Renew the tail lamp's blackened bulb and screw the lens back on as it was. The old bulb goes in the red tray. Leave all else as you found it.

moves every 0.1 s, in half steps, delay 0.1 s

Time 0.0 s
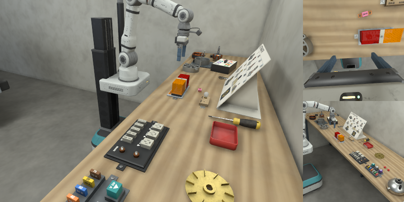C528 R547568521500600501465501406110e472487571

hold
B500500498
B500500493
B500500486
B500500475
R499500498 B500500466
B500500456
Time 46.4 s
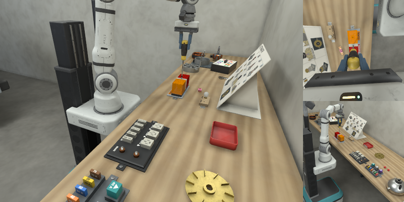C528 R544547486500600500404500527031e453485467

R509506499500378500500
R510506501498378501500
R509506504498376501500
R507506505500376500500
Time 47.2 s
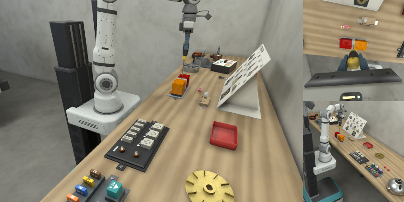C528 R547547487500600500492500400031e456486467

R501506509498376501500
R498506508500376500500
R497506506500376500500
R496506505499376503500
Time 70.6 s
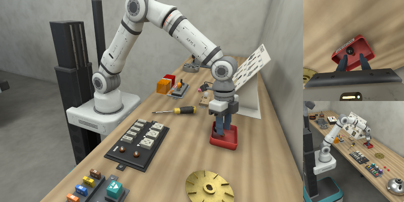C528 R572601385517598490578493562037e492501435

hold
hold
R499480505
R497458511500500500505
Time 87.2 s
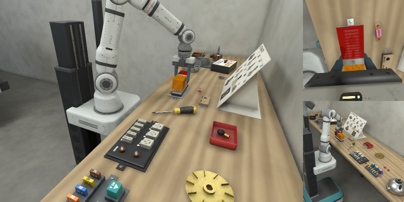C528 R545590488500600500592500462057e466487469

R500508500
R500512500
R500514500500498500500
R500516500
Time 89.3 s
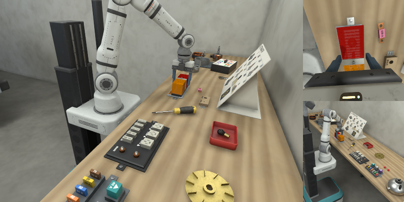C528 R545596488500600500593500463076e468488470

R501454497500502500508
R500430496499506503500
R503424485499512505500
R507442464497526511500
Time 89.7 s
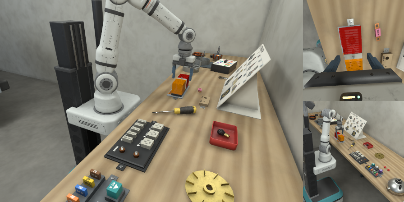C528 R545586487499600500592501461084e464487469

R511464436494542517497
R517480402491552524500
R522490379489554525497
R525502368485552522500
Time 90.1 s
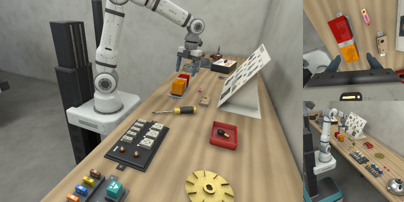C528 R547577474487599498577509437081e468488467

R525512368483550522497
R521522370481550523500
R517530379478550522497
R511536399475548521500
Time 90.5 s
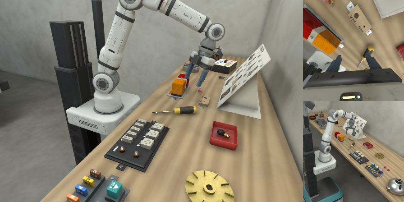C528 R552579446469595496546512412075e483493460

R503538426478542518497
R499534459484528512500
R496524481490516506497
hold
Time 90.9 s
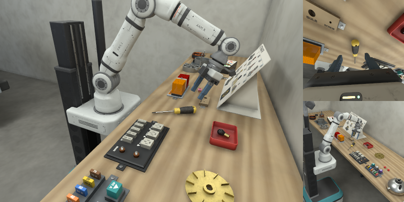C528 R553586430455589494517502401069e495499453

R499502498498500501497
hold
R500500500500500500497
R500500500
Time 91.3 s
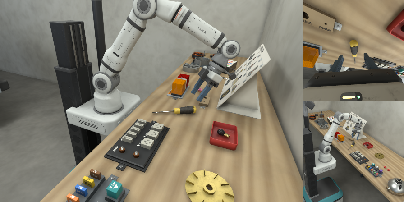C528 R553588429454588494514500401063e496500453

R500502500500500500493
R499510498
R495522496500502500495
R490540494500504500500
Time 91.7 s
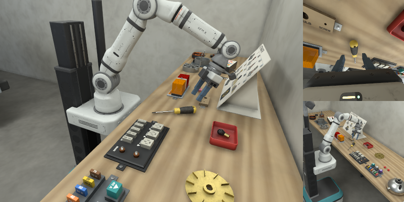C528 R553588429454588494514500401053e497500453

R484556493500504500497
R481560495
R479554496
R483542498
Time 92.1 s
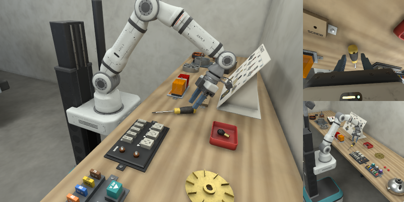C528 R550599428454588495512500401045e499501451

R490528499
R496514500
R497504499500502500497
hold
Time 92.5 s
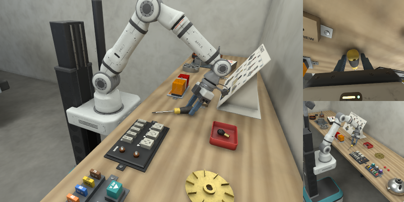C528 R547606428454588495512500401045e500502451

R500500500500500500460
R500500500500500500460
R500500500500500500466
hold
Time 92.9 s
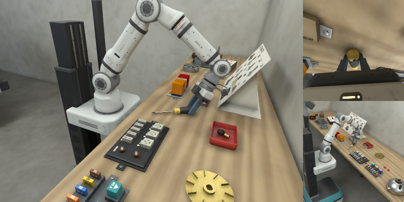C528 R547606428454588495511500401033e500502450

hold
hold
R503484505499498491500
R507462512502498480500
R510430522505494465500
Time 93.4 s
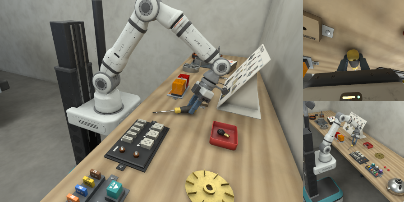C528 R548604428458590495512500401032e498501451

R514406531509490451500
R509392543511486440500
R503390549515482434500
R493402548517478434500
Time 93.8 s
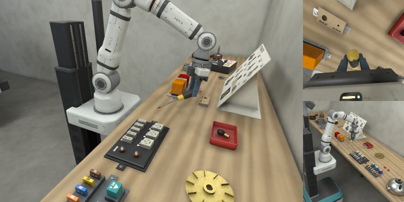C528 R550584436495600499520500402032e475490457

R485414546520476435500
R476430539524474438500
R471444530526472441500
R468462521527470443500
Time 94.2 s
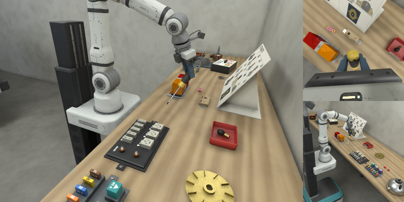C528 R547567445540590517538501407032e443485466

R469474514531468445500
R471486503536466447500
R477496492537466448500
R483508482536468451500
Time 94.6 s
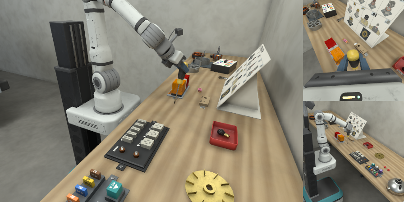C528 R540562447564560548559502419032e436486472

R483516475534470459500
R472522461524480474500
R459524450509490488500
R449526449495496503500
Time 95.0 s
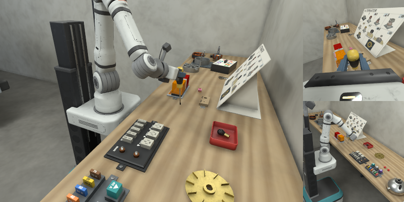C528 R535565440566529569572501430032e453486456

R450532446483498515500
R453536447474500522500
R454538448466500529500
R457540453465500534500
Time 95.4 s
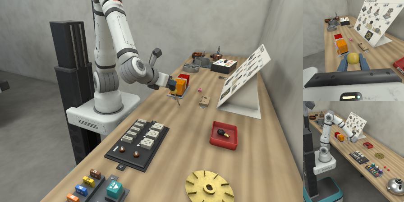C528 R524572429562543565572500431032e453486452

R462538459465500534500
R473530469469500527500
R483516482476500519500
R494492494483496510500
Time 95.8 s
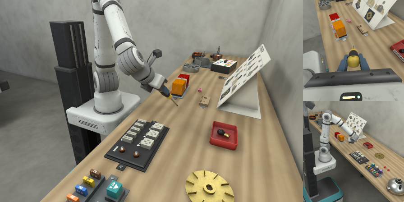C528 R517579422551567554573500431032e451486456

R503464505483488503500
R509436520477478492500
R515418533470466488500
R521406552459450485500
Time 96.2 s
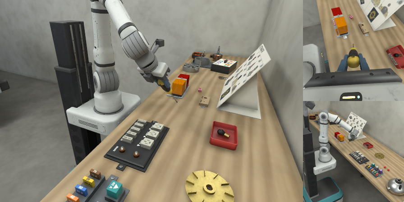C528 R518570424545575548580489441031e446485464

R530402568451438483500
R534406591446426483500
R538414610445420486500
R543432618450416490500
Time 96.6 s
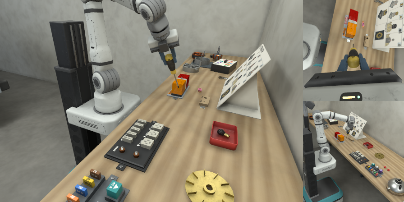C528 R524550440533587536594467494031e434486475

R544446620454414492500
R546462623457410497500
R547474628459404501500
R545488617465406507500
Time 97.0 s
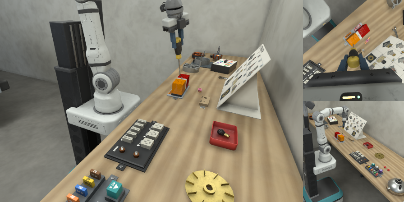C528 R533539466518597519574474562031e430486468

R541498599469412511500
R533506573477426511500
R527510554483440510500
R516510535489458509500
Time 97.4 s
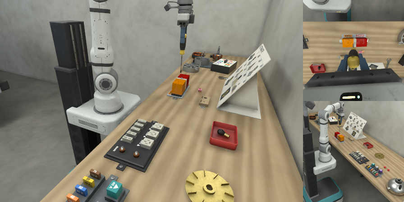C528 R542538485504600504525495597031e446485465

R510510522494474506500
R505506509498488504500
R501502502500496500500
hold
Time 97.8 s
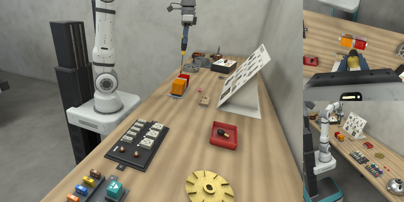C528 R544540489499600500508500600031e453485467

hold
R506512499
R511524496
R510528497
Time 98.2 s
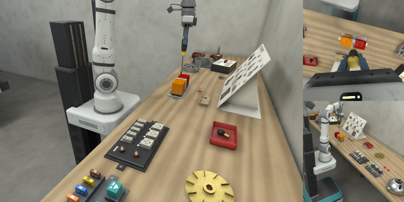C528 R544542488500600500508500600031e453485467

R503524498
R500520500
R502514499
R500512500
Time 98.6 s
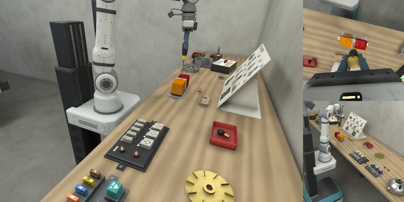C528 R545546488500600500509500600031e455486467

hold
hold
R503510501498540501500
R503510501501584502500
R502508499500608500500
